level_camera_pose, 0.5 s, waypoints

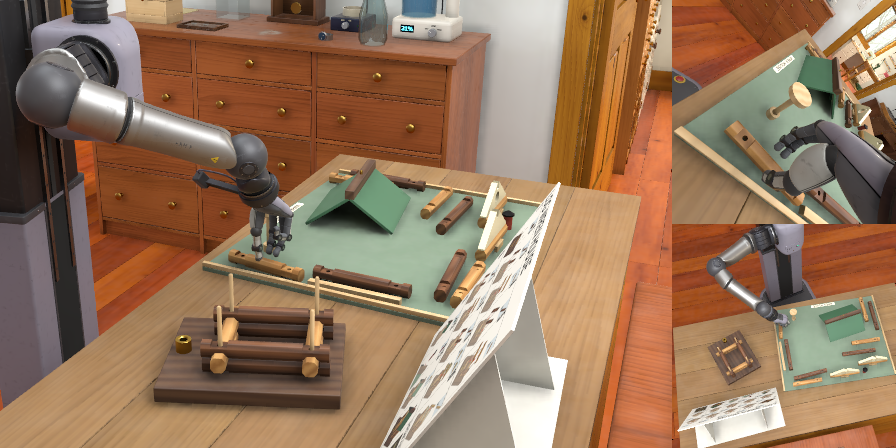R -106 599 1325, -8 99 -12, 52 15 84, 27, tips 13 20 105, 20 59 106, 5 59 105, -8 34 55. Base. Camera 643, 1 38 92, 100 -2 0
R473650581492599488552515584027t500500500i500500500m500500500r500500500 B500500500

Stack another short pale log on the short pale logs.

R473655581492599487552515584027t499499500i500501500
